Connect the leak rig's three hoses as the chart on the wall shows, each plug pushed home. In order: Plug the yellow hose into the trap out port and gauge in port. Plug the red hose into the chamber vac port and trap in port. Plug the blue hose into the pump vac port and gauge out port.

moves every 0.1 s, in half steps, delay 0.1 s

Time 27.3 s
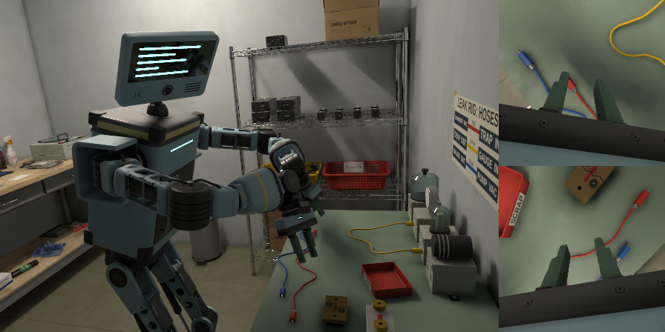C516 R525634487525591467420500440035e455575453 L547634568541589522547500412035e510579632

hold
hold
hold
hold
R494502489500506500500 L498502502500492500500
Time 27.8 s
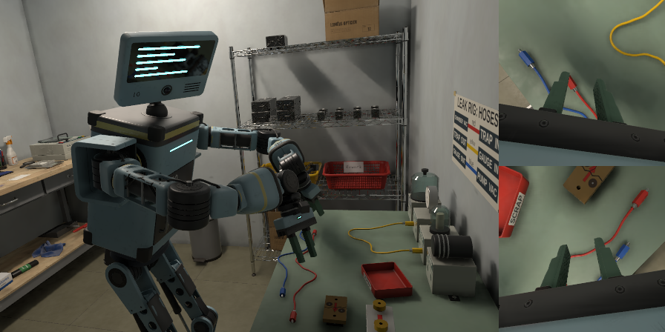C516 R525634487525591467420500440035e455575453 L547634568541589522547500412035e509579632

R489506478500514500500 L498506502500484498500
R483512465500522500500 L498510502502476498500
R477514454500530500500 L497512504502468498500
R474516449500532500500 L495514503502464498500
R474516449498532500500 L493516503502464498500
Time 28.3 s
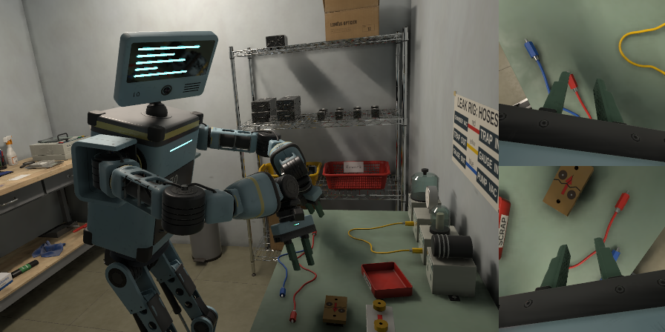C516 R520637477517591463409500458035e451577450 L546637569535588532567500425035e509581627

R474516451498532500500 L493516505502466498500
R476518451500532500500 L495516505502466498500e498502475
R476518451500530500500 L495516503502464498503e498494473
R476520451498530500503 L493516503502464498500e496498473
R475522453498530500500 L493518503502466498500
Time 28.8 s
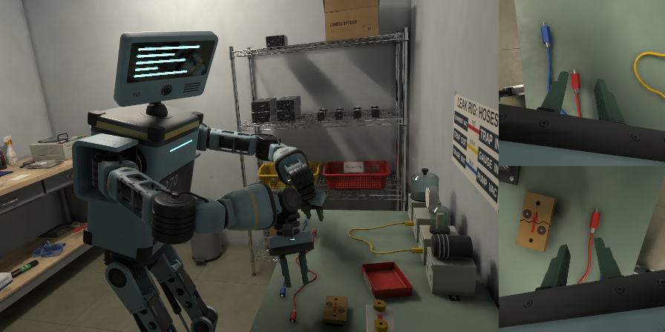C516 R514642464506591459401500486037e446579445 L545641570524587543587500451038e508582620

R476522460500528500500 L495522503502470500500
R483518469500520500500 L496518501500478500500
R491512480500512500500 L498512502500486500500
R495506491500506500500
L500502500500498500500
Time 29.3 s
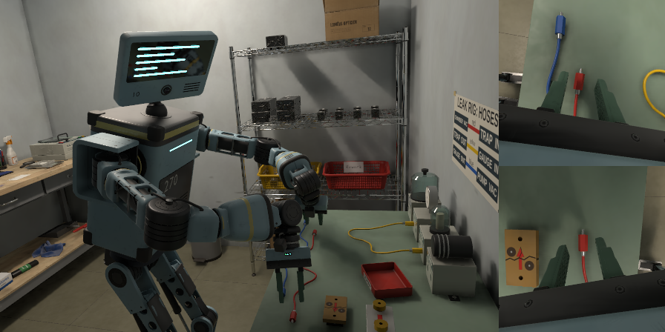C516 R510646457499591459400500503038e443581444 L544645570516587547595500468038e507585616

hold
hold
R500508500500506502500 L500508500500500500497
R500516498500514502496 L500518500500498500500
R501526496500520500500 L500528502500496500500
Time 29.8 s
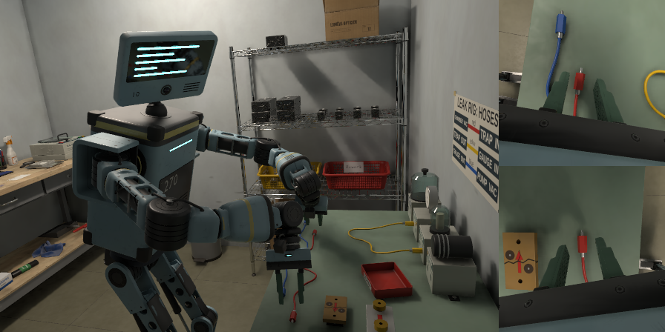C516 R510648457496591459400500508035e444582445 L544647570515587547595500469035e506586615

R503530496500522500500 L500534502500496498500
R501534496500518500500 L500536502
R500532498498512500500 L500530500
R500524498498506500500 L500520500
R500518500 L500514500
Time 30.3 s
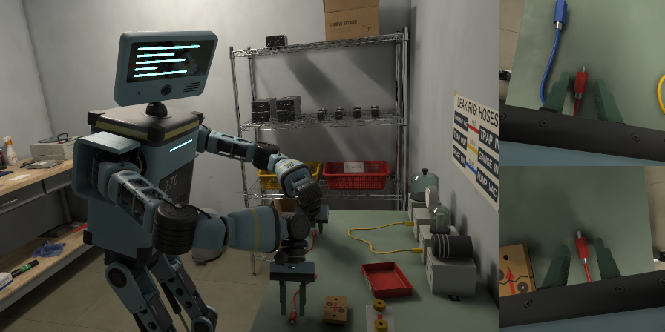C516 R510656456491591459402500522034e447587448 L544655571515587548595500470035e505590614

L500506500
hold
hold
R500504502502500500466 L500502500500500502465
hold
hold
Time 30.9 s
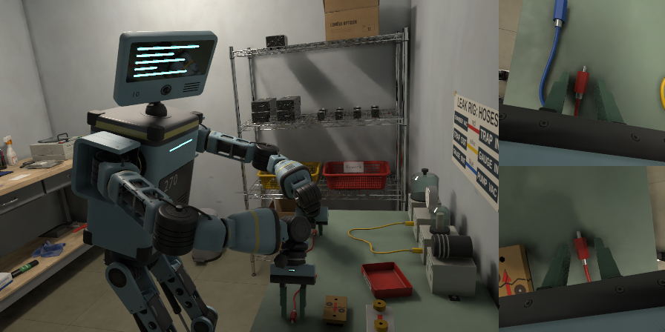C516 R511656456491591459402501522028e447587448 L544656571515587548595499470024e505590613

hold
hold
hold
hold
hold
R501484508500498502500 L497482493
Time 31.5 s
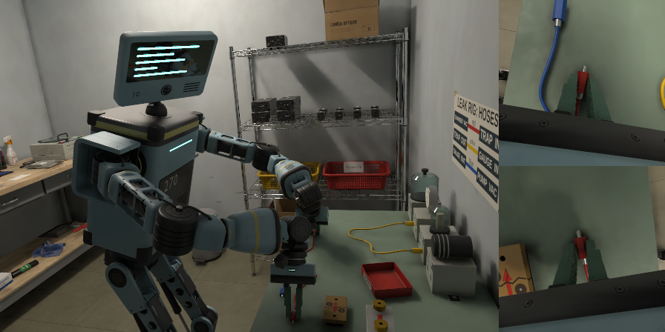C516 R511656456491591460402501522014e447587448 L544656571515587548595500470014e505590613

R503462517500496502500 L496460487502504500500
R512432528500488500500e511464498 L500428486500514500500
R514418539500480500500e512456498 L500412490500522500500e517444519
R519412546500474500500 L502410498500528500500e520424526
R519418548502470502500 L505422505500532500500e518420529
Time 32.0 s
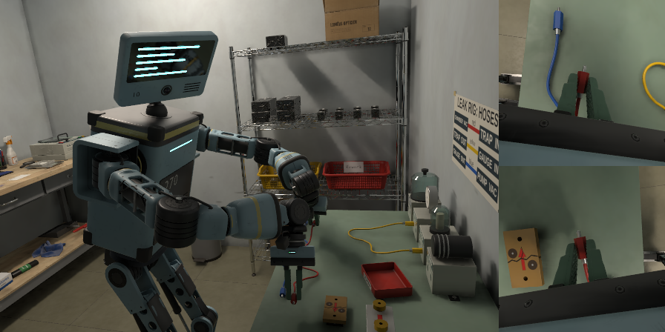C516 R513641463496591458401500511014e449579448 L543640568521586546591499459014e508578616

R519436548502468502500 L507442509500532502500e513440533
R521452548502466500500 L506458511500532502500
R521468548500466500500 L508474515500534502500
R521476548500466500500 L510478516498534500500
R519490548500466500500 L509488518500532500500
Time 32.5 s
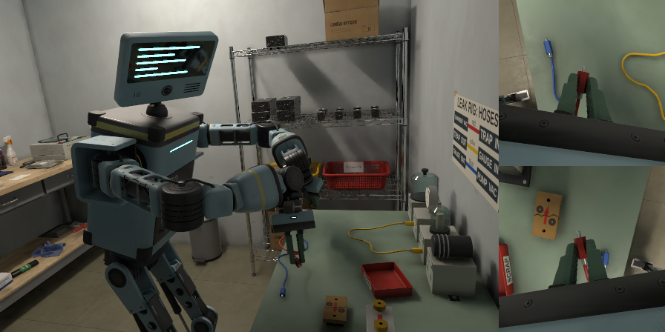C516 R518627476508591459402499480014e453573451 L545627571533587537574500433014e511568627

R519494548502466500500 L509492520500532500500
R517498545502468500500 L507496519500532500500
R516500541502470498500 L507498517500530500500
R513500533500478498500 L506500513500522502500
R509500522500486500500 L503500509500514500500
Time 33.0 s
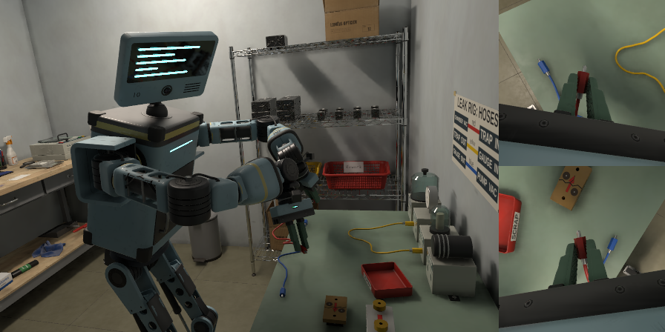C516 R522626488519591464412500452014e456572454 L547625576543586526552500415014e510566637

L501502504500506500500
R500502500500498500500 L500502500
hold
hold
R500500500 B501500500
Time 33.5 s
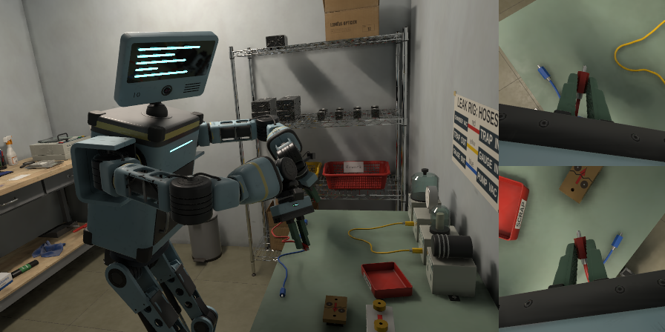C516 R523626489521591464414499448014e457572455 L547625576544586525548501412014e510566639

B507502500
B517506500
B529511499
B541515499
B550518499
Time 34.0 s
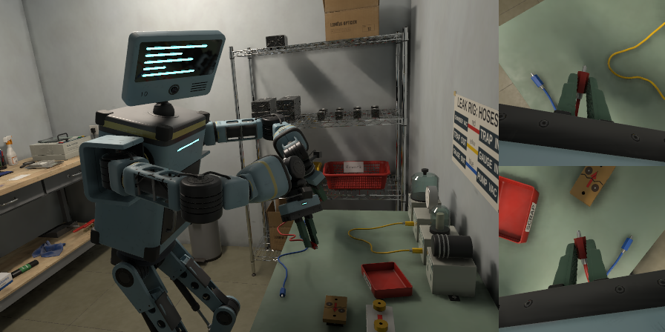C516 R534626490521591464414500449014e468572455 L559625577544586525548500412014e522566639

B556521499
B559522499
B560522499
B558521499
B553519499
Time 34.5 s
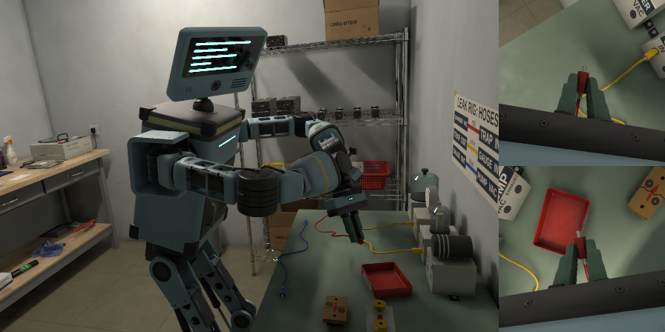C516 R568626492520591464414499449014e501572458 L593626579544587524548501412014e556566641

B546516499
B536513499
B525509499
B512505499
hold
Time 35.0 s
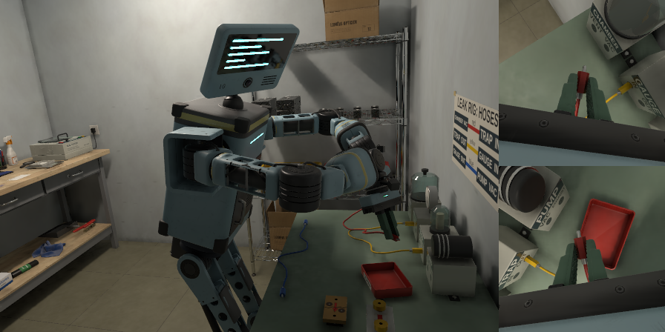C516 R587627493520591464414499449014e519572459 L612626580543587524548501412014e575566642

hold
hold
hold
hold
hold
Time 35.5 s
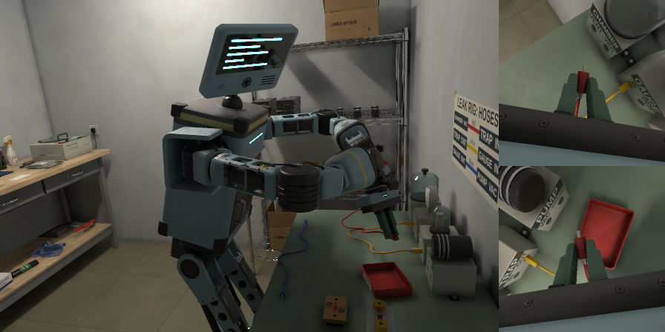C516 R586626493520591464414499449014e519572459 L611626580544587524548501412014e574566642

hold
hold
hold
hold
R508500511500492500500 L504500501500508500500
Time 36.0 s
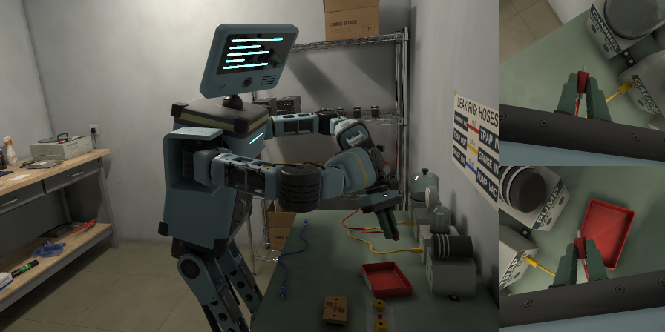C516 R586626493520591464414499449014e519572459 L611625580544587524548501412014e574566642

R516500527500484500500 L508502503500516500500
R525502545500474500500 L515504507500526500500
R531504556500466500500 L519506507498534500500
R535504558500462500500 L519508507498538500500
R533506558500462498500 L519512507498538500500
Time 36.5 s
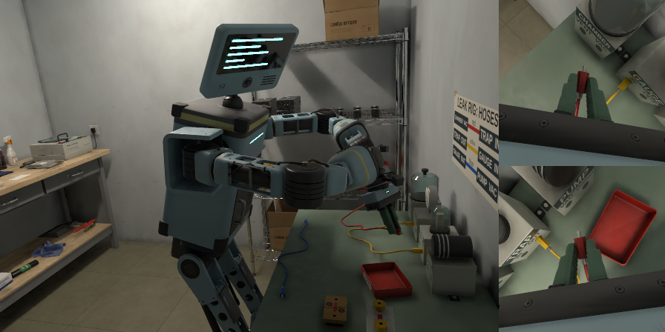C516 R592627505528591470429499429014e524573465 L615627581549586512524500403014e573566649

R533510560502462498500 L519516507500538500500
R535520560502462500500 L519522505500538500500
R537536559500462500500 L519532505498536500500
R534554554500464500500 L521544506498536500500e492514527
R531570548500468498500 L521562506498534500500e493522517
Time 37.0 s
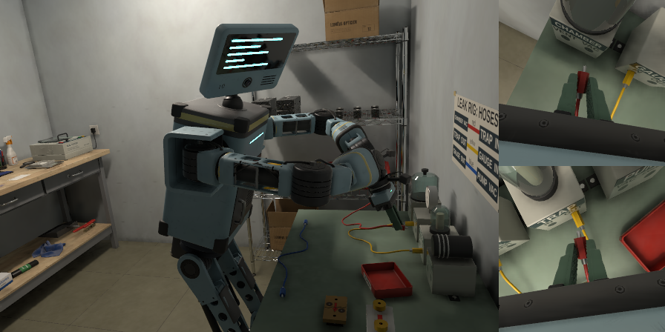C516 R601635520537591482458499409014e529577474 L620634583550586495489500401014e571569658

R526576537500474498500 L520574503500530500500e494530509
R516566525502482500500 L514564502500520500500
R510542516502488500500 L510542502500512500500
R505518505 L504518501
hold
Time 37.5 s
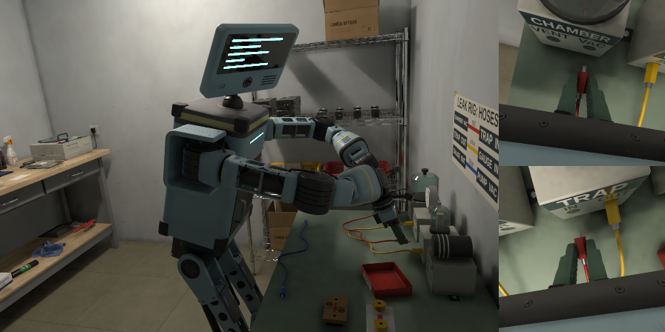C516 R606648527540591489472500404014e530584480 L624648583548587487472501404014e570575659

hold
hold
R506500499500498500500 L507500497500502502500
R513500496 L513502494500504502500
R517502493500498500500 L517502493
R519502493 L517500493500502500500
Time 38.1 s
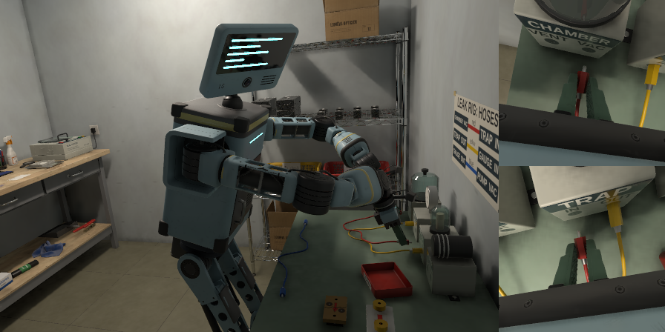C516 R608649526540591489473500404014e530584481 L626648582547587486471500404014e571575657

R517500495 L517500495
R513500496 L515500496
R513500496 L513500496
R513500496500498500500 L513500494
R515500496 L515500494
